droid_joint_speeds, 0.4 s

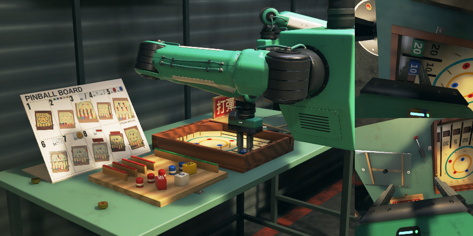R joints 95 69 -78 108 -83 105 -139, 520 -399 249, 0 0 -100, 0 100 0, 110. L joints 94 9 -112 116 84 -70 16, 386 -43 18, 0 1 -100, 100 -2 0, 25. Torso joints 604. Base. Camera -506 1270 519, 66 -72 -23, -74 -67 -2

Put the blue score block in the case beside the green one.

[0.00, 0.00, 0.00, 0.00, 0.00, 0.00, 0.00, 0.00, 0.00, 0.00, 0.00, 0.00, 0.00, 0.00, 0.00, 0.64, 0.000, 0.000, 0.000, 0.000]
